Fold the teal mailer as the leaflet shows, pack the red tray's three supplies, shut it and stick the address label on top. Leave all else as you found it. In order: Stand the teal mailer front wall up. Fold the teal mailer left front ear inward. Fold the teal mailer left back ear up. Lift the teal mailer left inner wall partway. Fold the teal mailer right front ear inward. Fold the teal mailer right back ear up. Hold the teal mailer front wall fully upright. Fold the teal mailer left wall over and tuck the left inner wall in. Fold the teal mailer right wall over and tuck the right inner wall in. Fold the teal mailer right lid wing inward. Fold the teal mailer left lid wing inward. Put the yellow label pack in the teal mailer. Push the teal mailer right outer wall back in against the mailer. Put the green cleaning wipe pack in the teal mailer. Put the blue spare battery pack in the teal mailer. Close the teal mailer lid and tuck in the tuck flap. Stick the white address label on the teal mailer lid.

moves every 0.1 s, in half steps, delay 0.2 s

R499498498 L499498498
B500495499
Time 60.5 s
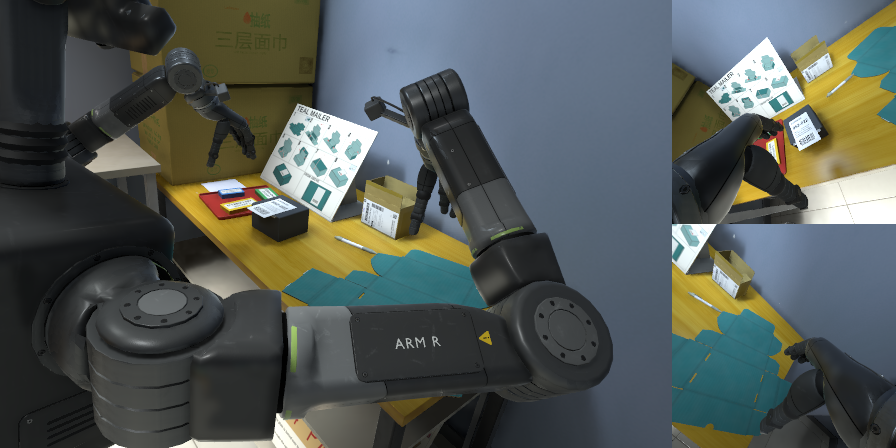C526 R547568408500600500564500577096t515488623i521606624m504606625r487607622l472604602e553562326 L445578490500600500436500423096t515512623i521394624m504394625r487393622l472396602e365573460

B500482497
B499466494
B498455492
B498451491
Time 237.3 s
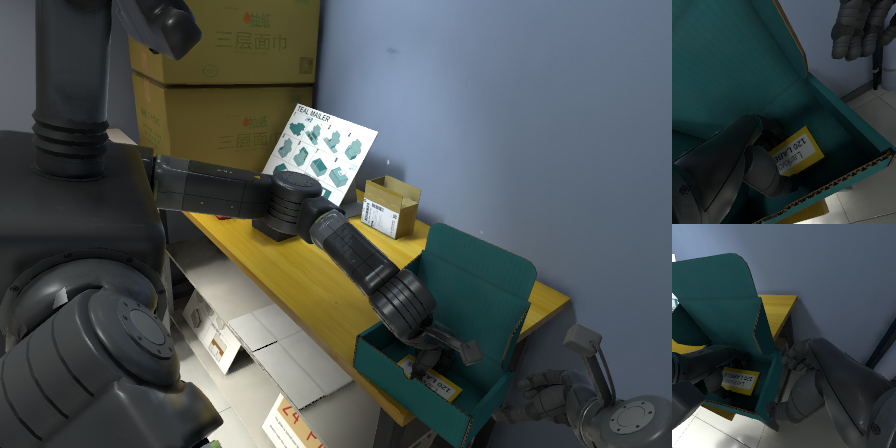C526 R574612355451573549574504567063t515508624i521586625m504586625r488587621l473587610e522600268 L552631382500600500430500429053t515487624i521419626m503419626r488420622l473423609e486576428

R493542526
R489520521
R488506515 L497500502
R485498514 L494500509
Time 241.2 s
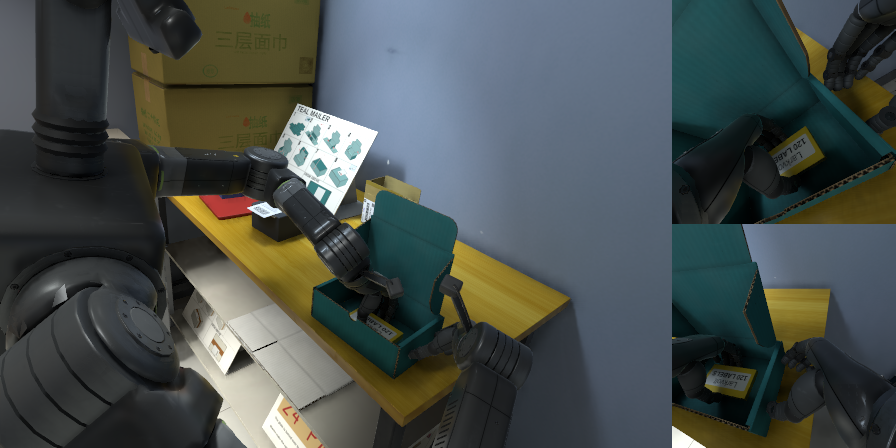C526 R553624394452573549574504567062t514509624i520585625m504586625r488587621l473590609e522613289 L531631415500600500430500429055t515489624i521419625m503419626r488420622l473423609e467575461

Lt500502500i500497500m500497500r500497500l500496500
Lt500506500i500494500m500494500r500493500l500489500
Ll500491500
Li500497500
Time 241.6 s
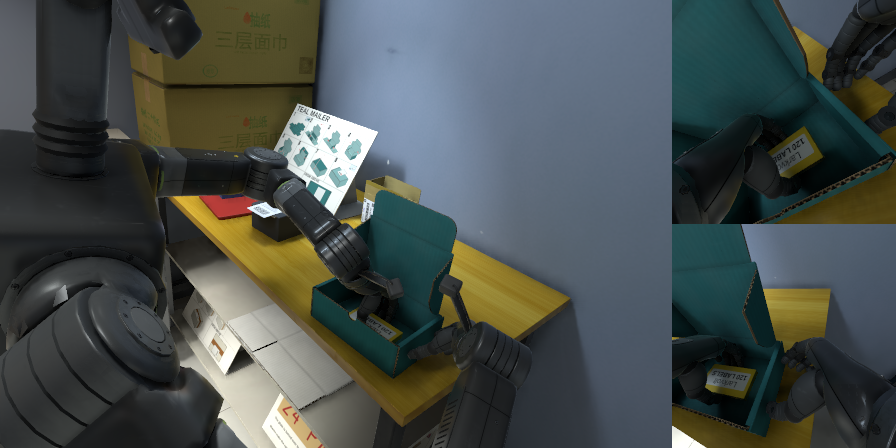C526 R553624394452573549574504567062t515509624i520586625m504586625r488587621l473590609e522613289 L531632415500600500430500429063t514492624i521414626m503414626r488415622l473416610e467575461

Lt501501500m501499500l500498499
hold
hold
L498474501m500499499l500500501
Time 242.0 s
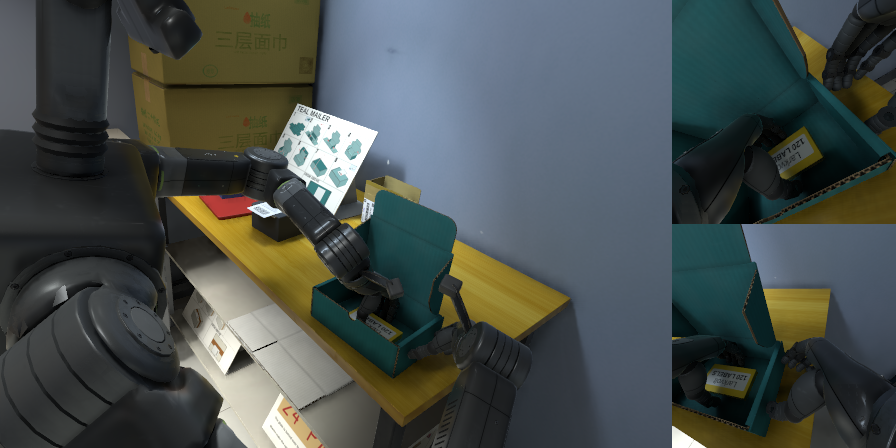C526 R553624394452573549574504567062t515509624i520586625m504586625r488587621l473590609e522613289 L531632415500600500430500429069t515496624i521411626m504412626r488411622l473410609e467575461

Rt500499500i501501500 L498430501l500501501e503460505
L496396500500498500500l499500500e504440507
Rt500499500 L489386502500494500500l500499500e504438502
L479388504500486500500e503428501
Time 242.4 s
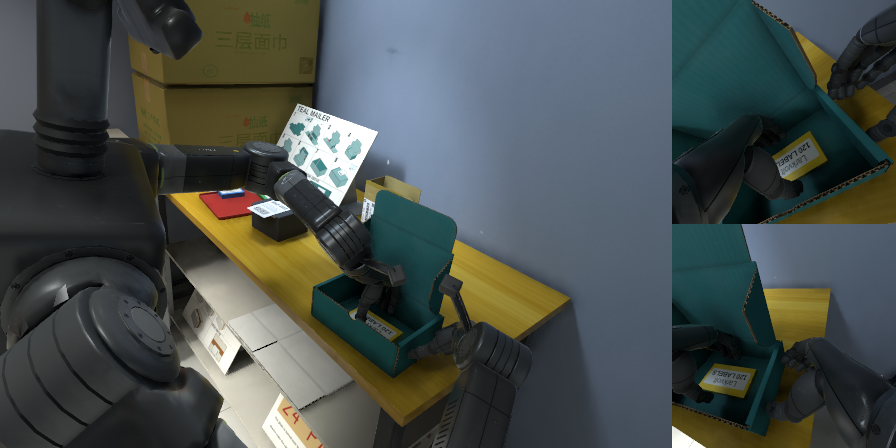C526 R553624394452573549574504567063t515508624i521586625m504586625r488587621l473590609e522613289 L531620415500600500430500429069t515495624i521411626m504411625r488411622l473410609e467569462

L468390506500478500500e499402498
L460394511500472500500m500501501e491384496
L454404522501472502500e474380500
L446418539499474503500e453384508
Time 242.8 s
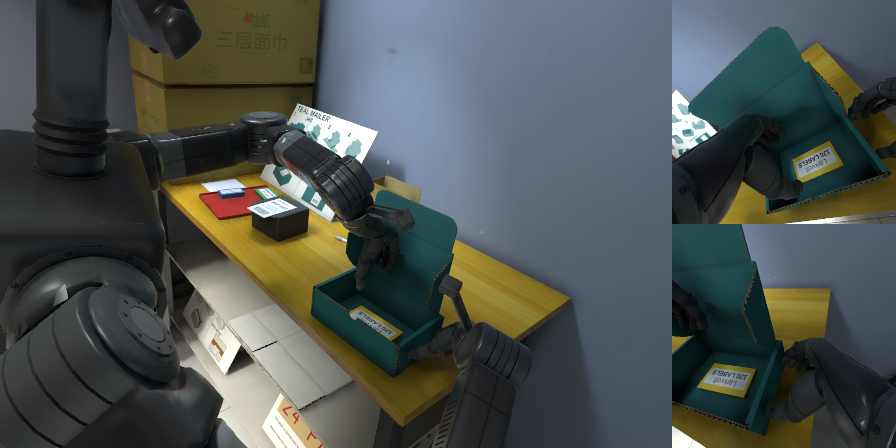C526 R553624394452573549574504567063t515508624i521586625m504586625r488587621l473590609e522613289 L527600416501600500438501421069t515495624i521411626m504411625r488411622l473410609e467556462

L439434557498476501500e430398520
L434450575500478500500e414414528
L432462583500480500500e408440534
L438476589498480501500e412476541
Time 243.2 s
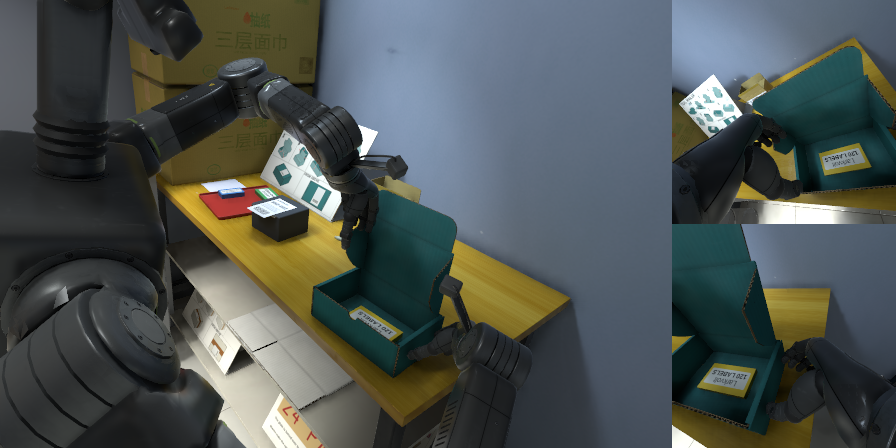C526 R553624394452573549574504567063t515508624i521586625m504586625r488587621l473590609e522613289 L516585425501600500454500411069t515496624i521411626m504412626r488411622l473410609e458533464

L448486594499480503500e422502542
L455496601501480502500
Ri499500501 L459504604501480502500
L459510608500480500500
